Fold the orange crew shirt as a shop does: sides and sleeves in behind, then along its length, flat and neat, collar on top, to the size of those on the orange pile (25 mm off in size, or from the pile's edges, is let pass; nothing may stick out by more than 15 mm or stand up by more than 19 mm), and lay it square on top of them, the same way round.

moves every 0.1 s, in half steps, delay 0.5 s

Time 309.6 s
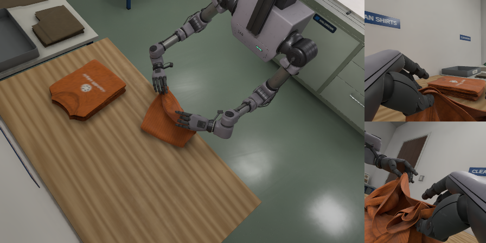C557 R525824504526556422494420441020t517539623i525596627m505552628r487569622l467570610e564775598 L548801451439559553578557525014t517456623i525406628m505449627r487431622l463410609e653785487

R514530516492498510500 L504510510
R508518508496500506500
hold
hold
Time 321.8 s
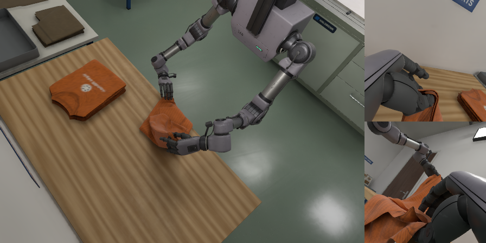C557 R532838505517550415509413451022t515526625i522563625m505563625r488564622l469561609e565779588 L529768402443550565575500566013t517456623i525406628m505449628r487431622l463410609e627772444

R498506502t500506500i499494500m500494500r501494500l501495500
Rt500506500i499494500m500494500r501494500l501495500
R500502500t500507499i499493498m500493499r501494500l501495500
Rt500509499m500493499r500495499
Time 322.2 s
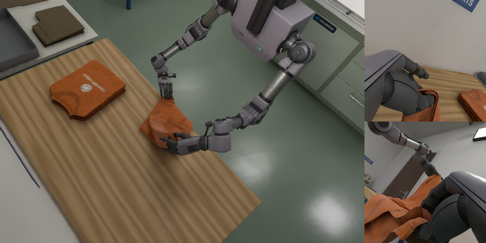C557 R532839506517550415509413451010t515532625i521557626m505557626r488557622l470556609e565779588 L529768402443550565575500566013t517456623i525406628m505449628r487431622l463410609e627772444

Rt500511497i500494498m500495498
Rt502524492i499489496m500492496
Rt504534486i499484493m500488494
Rt504536484i499482491m500488493
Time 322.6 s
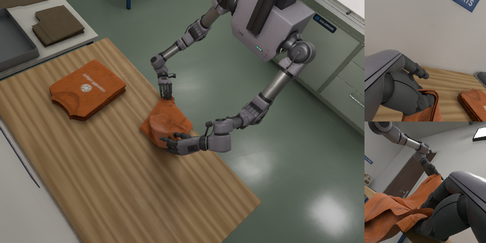C557 R532840506517550415509413451002t515534626i521551626m505552627r489551623l471550609e564779587 L529768402443550565575500566013t517456623i525406628m505449628r487431622l463410609e627772444

Ri499482492
hold
hold
hold
hold
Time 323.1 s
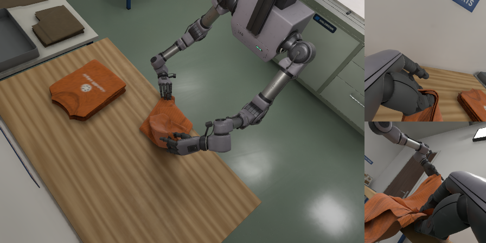C557 R532840506517550415509413451000t515536626i521550625m505552627r489549622l472548609e564779587 L529768402443550565575500566013t517456623i525406628m505449628r487431622l463410609e627772444

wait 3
R502502502
R504502504 B502500500
R506500506 B503500500
R506500506 B505500500
R510502508 B506500500
R512502510 B508500500
R516502512 B509499500
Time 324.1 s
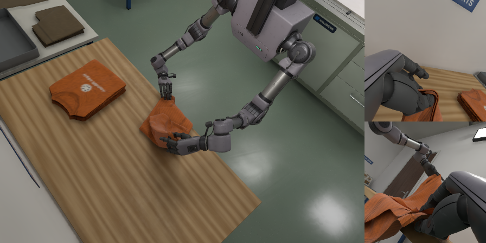C557 R532840507517550415509413451000t515536626i521550625m505552627r489549622l472548609e564779587 L529768402443550565575500566013t517456623i525406628m505449628r487431622l463410609e627772444

R518500512 B510499500
R518500516500500500500 B511499500
R520502516 B513499500
R522502516 B514499500
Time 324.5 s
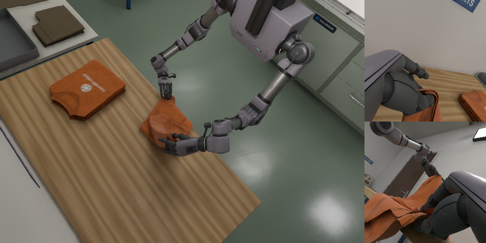C557 R532840506517550415509413451000t515536626i521550625m505552627r489549622l472548609e564779588 L527768400443550565575500566013t517456623i525406628m505449628r487431622l463410609e625772442

R522502518 B514499500
R524500518 B515499500
R526500520 B516499500
R524502520 B516499500
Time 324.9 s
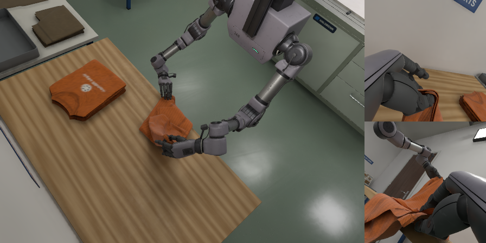C557 R532840507517550415510413451000t515536626i521550625m505552627r489549622l472548609e563779588 L524768398443550565575500566013t517456623i525406628m505449628r487431622l463410609e622772440

R526502522 B516499500
R528500520 B516499500
R526500520 B516499500
R526502522 B516499500
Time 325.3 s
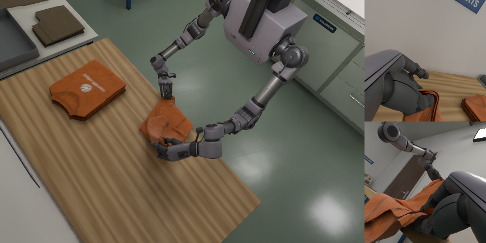C557 R532840507517550415510413451000t515536626i521550625m505552627r489549622l472548609e561777588 L518768393443550565575500566013t517456623i525406628m505449628r487431622l463410609e616772435

R526502520 B516499500
R526502520 B516499500
R526500520 B516499500
R524500518 B515499500
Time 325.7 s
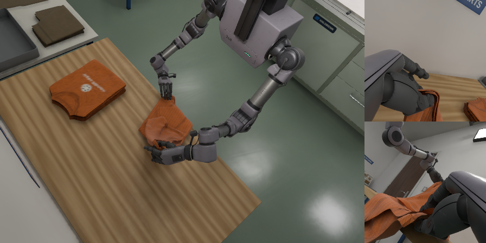C557 R532840507517550415510413451000t515536626i521550625m505552627r489549622l472548609e559776588 L512768389443550565575500566013t517456623i525406628m505449628r487431622l463410609e610772431

R524502518 B514499500
R520502516 B513500500
R520500516 B512500501
R518500514 B511499501
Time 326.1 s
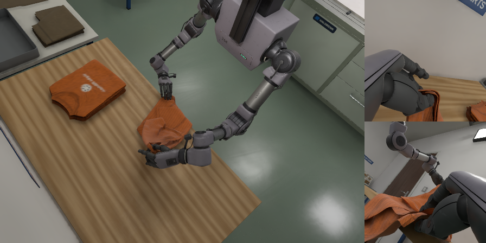C557 R532840507517550415510413451000t515536626i521550625m505552627r489549622l472548609e557774588 L506768384443550565575500566013t517456623i525406628m505449628r487431622l463410609e604772427

R516502514 B510499500
R514502512 B509499499
R514502508 B507500500
R510500506 B506500500
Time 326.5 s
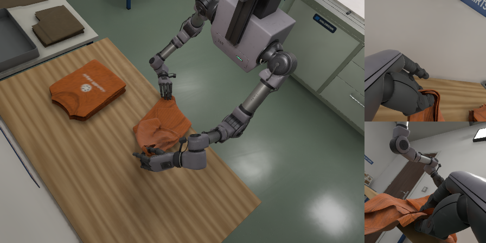C557 R532840506517550415510413451000t515536626i521550625m505552627r489549622l472548609e555773587 L502768381443550565575500566013t517456623i525406628m505449628r487431622l463410609e600772423

R508500506 B505500500
hold
R502502502
hold
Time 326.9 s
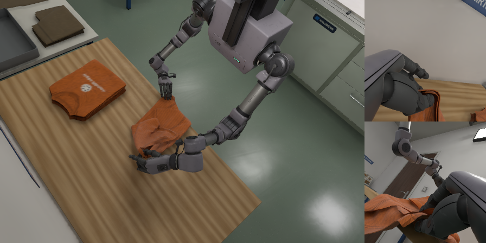C557 R532840507517550415510413451000t515536626i521550625m505552627r489549622l472548609e554772586 L499768378443550565575500566013t517456623i525406628m505449628r487431622l463410609e597772421

R502500500
hold
hold
R500500500
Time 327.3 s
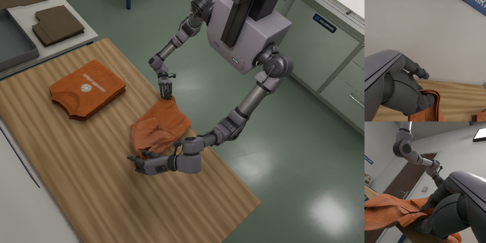C557 R532840507517550415510413451000t515536626i521550625m505552627r489549622l472548609e553771586 L498768378443550565575500566013t517456623i525406628m505449628r487431622l463410609e596772420

hold
hold
hold
hold
hold
